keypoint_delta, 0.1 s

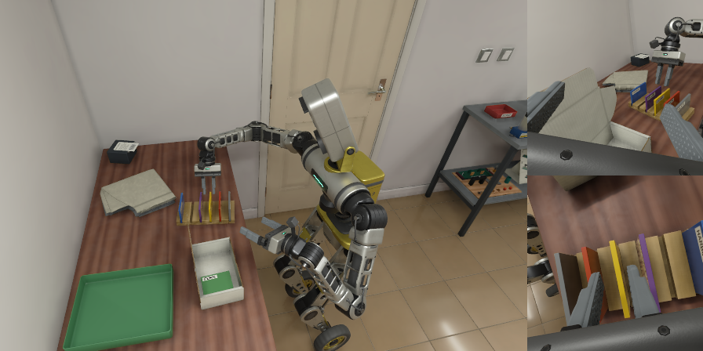R -206 1011 1093, 4 90 -44, -100 1 -9, 28. L 0 829 737, -80 7 59, 57 39 72, 110. Base. Camera 1159, 2 64 77, 100 -3 0

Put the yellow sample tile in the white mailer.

R500515498500500499500500500
